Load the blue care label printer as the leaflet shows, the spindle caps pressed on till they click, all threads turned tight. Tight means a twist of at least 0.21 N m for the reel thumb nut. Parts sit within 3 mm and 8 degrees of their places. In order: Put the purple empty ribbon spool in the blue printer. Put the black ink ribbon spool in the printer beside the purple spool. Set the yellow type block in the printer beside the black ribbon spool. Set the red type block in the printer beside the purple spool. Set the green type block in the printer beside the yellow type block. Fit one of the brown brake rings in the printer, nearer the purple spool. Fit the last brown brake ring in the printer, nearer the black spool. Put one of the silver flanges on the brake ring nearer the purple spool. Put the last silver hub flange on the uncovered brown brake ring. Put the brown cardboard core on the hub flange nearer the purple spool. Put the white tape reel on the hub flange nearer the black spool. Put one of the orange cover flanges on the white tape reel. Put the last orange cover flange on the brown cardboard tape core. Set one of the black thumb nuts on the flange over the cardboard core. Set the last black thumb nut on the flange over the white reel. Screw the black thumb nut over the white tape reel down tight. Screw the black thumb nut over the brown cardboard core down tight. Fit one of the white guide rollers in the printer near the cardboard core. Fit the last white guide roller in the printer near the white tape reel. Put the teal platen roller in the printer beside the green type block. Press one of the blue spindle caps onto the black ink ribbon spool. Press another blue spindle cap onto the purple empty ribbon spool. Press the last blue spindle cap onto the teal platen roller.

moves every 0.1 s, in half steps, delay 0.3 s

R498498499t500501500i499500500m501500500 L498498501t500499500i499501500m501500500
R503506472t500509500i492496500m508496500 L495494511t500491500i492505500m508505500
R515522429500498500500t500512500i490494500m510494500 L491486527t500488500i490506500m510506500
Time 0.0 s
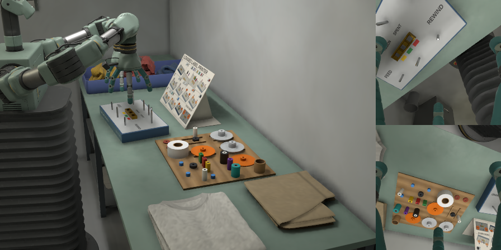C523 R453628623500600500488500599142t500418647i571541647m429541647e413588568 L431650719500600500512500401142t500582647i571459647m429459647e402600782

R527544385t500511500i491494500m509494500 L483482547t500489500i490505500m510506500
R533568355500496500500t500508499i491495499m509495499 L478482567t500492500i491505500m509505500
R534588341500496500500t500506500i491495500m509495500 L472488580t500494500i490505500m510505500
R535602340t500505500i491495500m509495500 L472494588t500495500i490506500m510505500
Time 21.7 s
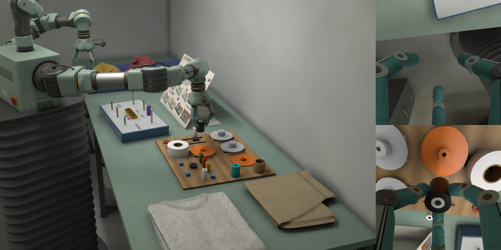C523 R516681681507600500401507512031t500477646i519512646m479512646e475614621 L378650781500600500567500425061t500539646i533481647m467481647e312601804

R384478647500494500500
R384480647500494500500
R384480645500492500500
R384482645
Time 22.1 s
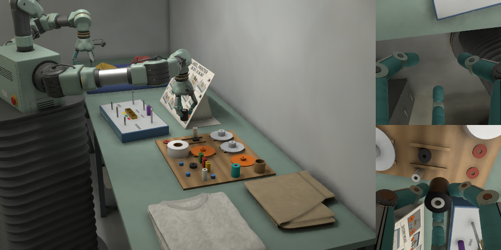C523 R499677704507600501401507508031t500477646i519512646m479512646e475612635 L378650781500600500567500425061t500539646i533481647m467481647e312601804

R384484645502494501500
R384486645502494501500
R384490645502492501500
R387496644500492500500
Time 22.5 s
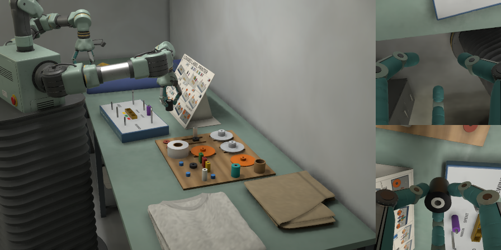C523 R483675724507600501400507505031t500477646i519512646m479512646e472610655 L378650781500600500567500425061t500539646i533481647m467481647e312601804

R394504633500492500500
R407510616
R427512588502494501500i488491494m513493494
R449514559502494501500i489492495m512494495
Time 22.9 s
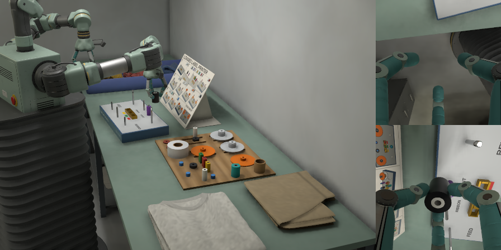C523 R463673749507600501400507501031t500477646i519512646m479512646e463610678 L378650781500600500567500425061t500539646i533481647m467481647e312601804

R471508532
R486504513
hold
hold
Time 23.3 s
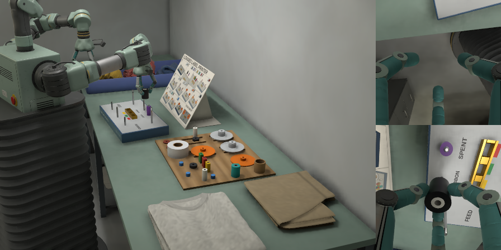C523 R451675765507600501400507498031t500477646i520511646m479512646e452612694 L377650781500600500567500425061t500539646i533481647m467481647e312601804

hold
hold
hold
R502498494
R502498492
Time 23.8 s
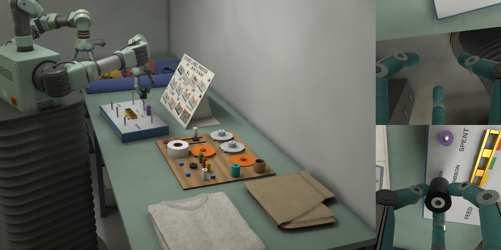C523 R449676768506600501400506497031t500477646i520511647m479512646e450613696 L378650781500600500567500425061t500539646i533481647m467481647e312601804

hold
hold
hold
hold
R499500496
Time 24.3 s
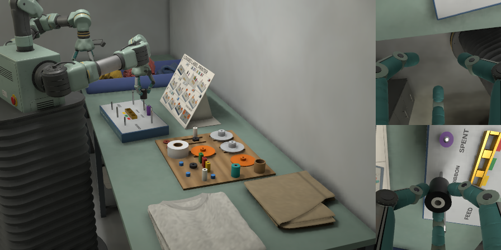C523 R449677767506600501400507497031t500477646i520511647m479512646e451613696 L378650781500600500567500425061t500539646i533481647m467481647e312601804

R500502494501500502500
R500506494
R500510494
R499514496
R499514496
R499510496
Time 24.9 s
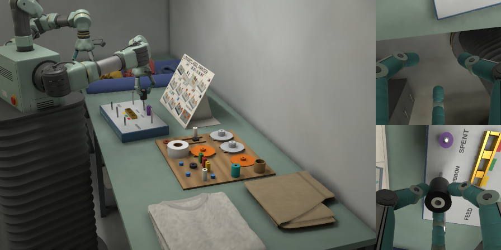C523 R449677767506600502400506497031t500477646i520511647m479512646e451613695 L378650781500600500567500425061t500539646i533481647m467481647e312601804

hold
hold
hold
R499520498
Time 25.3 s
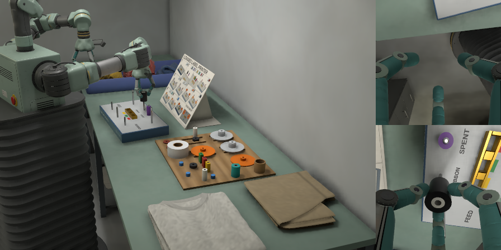C523 R449680767505600502400505497031t500477646i520511647m479512646e451615695 L378650781500600500567500425061t500539646i533481647m467481647e312601804

R499544498
R499564498
R499570496
R499554496
R499534496i488493494m511493495
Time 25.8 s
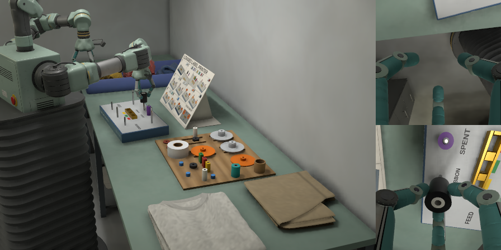C523 R449681767505600502400505497031t500477646i520511647m479512646e452617695 L378650781500600500567500425061t500539646i533481647m467481647e312601804

hold
hold
hold
hold
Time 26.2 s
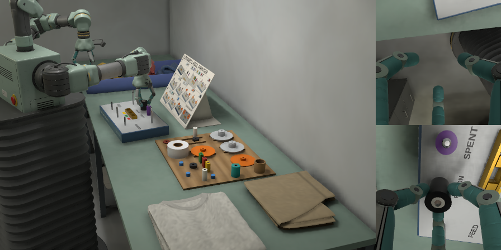C523 R449692767505600502400505497031t500477646i520511647m479512646e451623696 L378650781500600500567500425061t500539646i533481647m467481647e312601804

R499500498t500505498i494496498m506497498
R499498498t500501500i500499500m501500500
R499490496t500498500i501501500m499501500
R499476496t500497500i502501500m498501500
R499448496t500496500i503502500m497502500
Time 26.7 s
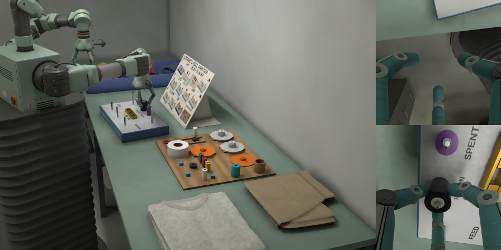C523 R449693767505600502400505497031t500477647i519512646m478512646e451623696 L378650781500600500567500425061t500539646i533481647m467481647e312601804

R503424490500498500500t500493500i506503500m494503500
R519414460500492500500m496503500
R540420420498486499500i504502500m498502500
R564432378498480501500
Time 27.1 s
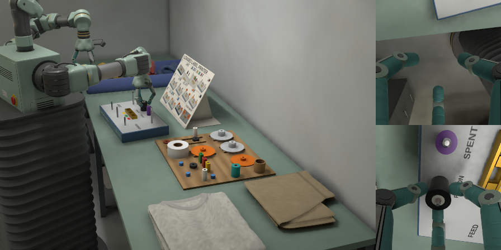C523 R449690767505600502400505497037t500474647i522513647m476513647e451622696 L378650781500600500567500425061t500539646i533481647m467481647e312601804

R579442351498478501500
R588454335498476501500
R589464329498476501500
R590478327498476501500
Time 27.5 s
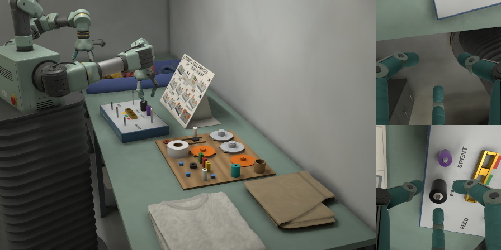C523 R454678759506600502401506491048t500468647i527516647m472516647e458613687 L377650781500600500567500425061t500539646i533481647m467481647e312601804

R588490327497476503500
R590506325497476503500
R590518325497476503500
R590526327498476501500
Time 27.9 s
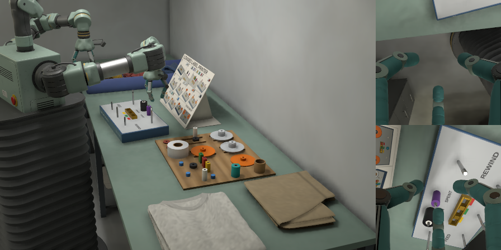C523 R468672734505600502403505478048t500468647i527516647m472516647e470607662 L378650781500600500567500425061t500539646i533481647m467481647e312601804

R590530327498476501500
R589532329498476501500
R590534327498476501500
R587534329498476501500
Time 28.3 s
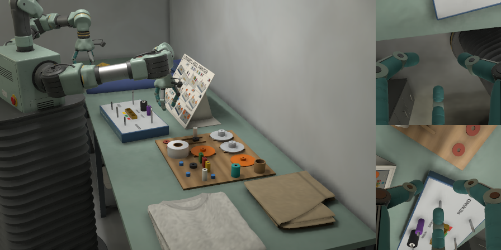C523 R480673710503600501406504467048t500468647i527516647m472516647e475608636 L378650781500600500567500425061t500539646i533481647m467481647e312602804

R587534329498476501500
R587536329500476500500
R589536331500474500500
R587540329498474499500
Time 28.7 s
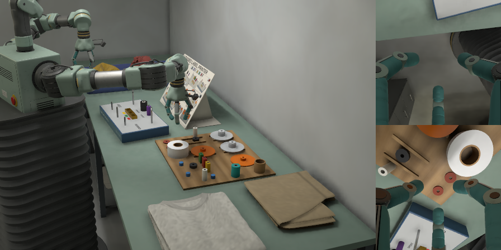C523 R496680681502600501411502454048t500468647i527516647m472516647e473612614 L378650781500600500567500425061t500539646i533481647m467481647e312602804

R586540333498474501500
R581540344498476501500
R570538361498476501500e489516478
R554534392498476499500e498512493
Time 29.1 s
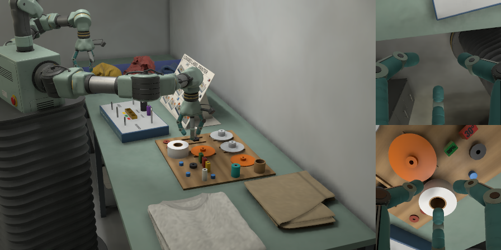C523 R511686655501600501418502443048t500468647i527516647m472516647e468616598 L378650781500600500567500425061t500539646i533481647m467481647e312602804

R537528425498476499500e501508502
R520516458e502502507
R507506481e502500507
R502498494501496498500e503500505
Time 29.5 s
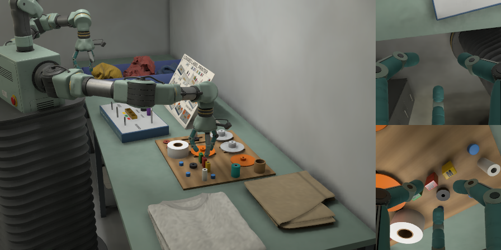C523 R523692632500600500426500432048t500468647i527516647m472516647e466619592 L378650781500600500567500425061t500539646i533481647m467481647e312601804

hold
R498496499
hold
R496500499t500505500i496497500m504498500
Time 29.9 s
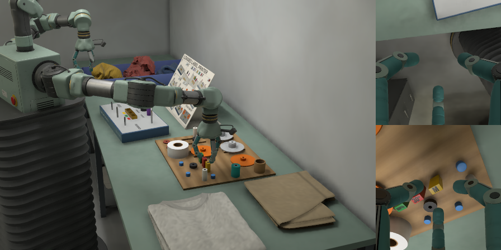C523 R526695627500600500431500427048t500468647i527516647m472516647e466619592 L378650781500600500567500425061t500539646i533481647m467481647e312601804

R496508501i495497500
R496520501500502500500t500506500i495497500m505497500
R496530501t500506500i495497500m505497500
R496534501498504499500t500505500i495497500m505497500
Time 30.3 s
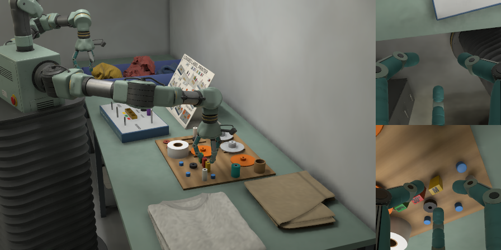C523 R526695627500600500432500427044t500470647i526515647m474515647e466619592 L378650781500600500567500425061t500539646i533481647m467481647e312601804

R496532501t500505500i495497500m505497500
R496528501t500505500i495497500m505497500
R496520501500502500500t500505500i495497500m505497500
R496512501t500505500i495497500m505497500
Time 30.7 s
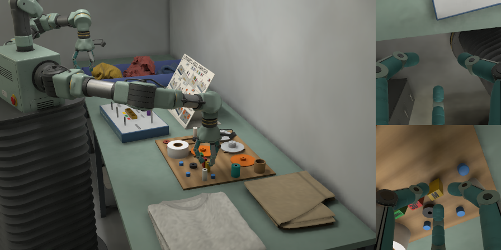C523 R526700627500600500431500428030t500477647i520511647m480512647e466621593 L378650781500600500567500425061t500539646i533481647m467481647e312601804

Rt500505500i495497500m505497500
Rt500505500i495497500m505497500
Rt500501500i495497500m501500500
Ri494497499
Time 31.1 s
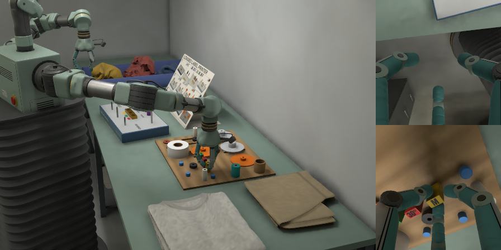C523 R525703627500600500430500429018t500483647i514508647m485509647e467622594 L378650781500600500567500425061t500539646i533481647m467481647e312601804

Rt500505498i496497497m505496497
Rt500509496i494496495m510493494
Ri495497496m510493495
hold
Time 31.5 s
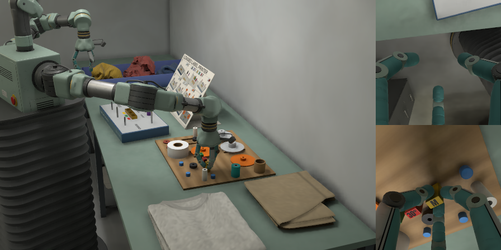C523 R525704627500600500430500429013t500484647i509506647m486509648e467622594 L378650781500600500567500425061t500539646i533481647m467481647e312601804

Rm509492496
R498494499m509492495
R498484499t500508496
R498466499i495497497m509491494
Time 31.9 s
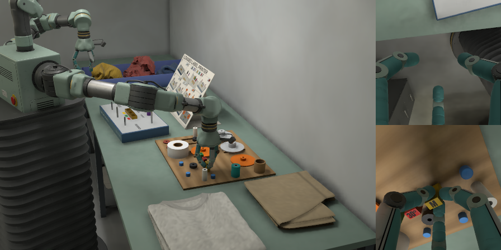C523 R525704627500600500430500429010t500486647i508505646m488508647e467622594 L378650781500600500567500425061t500539646i533481647m467481647e312601804

R498436501
R492410506i494497497
R475408531500498500500t500509496m509490494
R453420560
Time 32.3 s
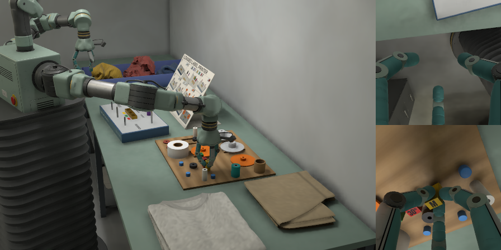C523 R525701627500600500430500429010t500486647i508505646m488508647e467622593 L378650781500600500567500425061t500539646i533481647m467481647e312601804

R428436597499496502500i494496497m510490494
R411446623499496502500
R398450640500494500500i493496496m510489493
R392454647t500510495e521470551
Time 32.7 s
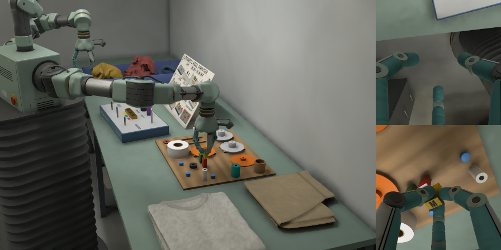C523 R523690630500600500430500428010t500486647i508505646m488508647e465618591 L378650781500600500567500425061t500539646i533481647m467481647e312601804

R390456649500496500500e526470565
R390458649500496500500e530470581
R390462649499496502500e531470593
R390464649499494502500i494497497e531472608
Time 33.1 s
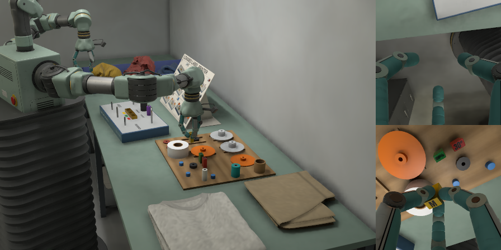C523 R507682653500600500432500426009t500486647i508505646m488507647e467614594 L378650781500600500567500425061t500539646i533481647m467481647e312601804

R390466649
R390464649502494501500
R388466648
R387466650502496501500
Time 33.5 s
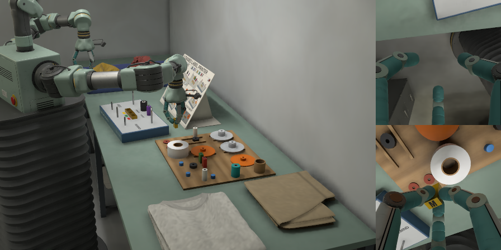C523 R490676676500600499434499425009t500486647i508505646m488507647e471609607 L378650781500600500567500425061t500539646i533481647m467481647e312601804

R389468650502496501500
R389470650500496500500t499510495i495497497m511488492
R392478649500494500500
R390490649
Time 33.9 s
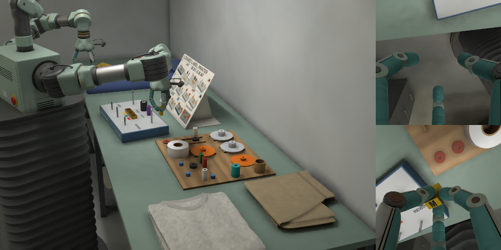C523 R476672696500600499436500423009t500486647i508505646m488507647e474606626 L378650781500600500567500425061t500539646i533481647m467481647e312601804

R393516645501494502500
R394540641t499511495i496497498
R397560638502496501500
R400570635502496501500
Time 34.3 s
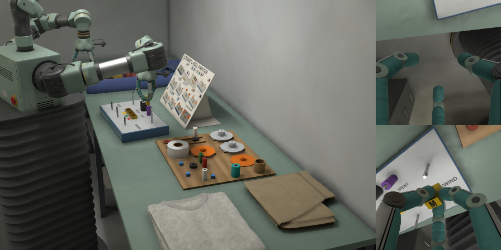C523 R459668720500600499438499422009t500486647i508505646m488507647e472603651 L378650781500600500567500425061t500539646i533481647m467481647e312601804

R407568624502496499500
R419564609502494501500
R439552581
R456540555502496501500
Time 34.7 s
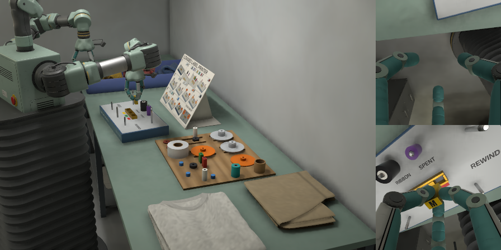C523 R441677745500600499440499420009t500486647i508505646m488507647e464608676 L378650781500600500567500425061t500539646i533481647m467481647e312601804

R476524529
R489512511502498499500
Rt499511495i497498499
hold
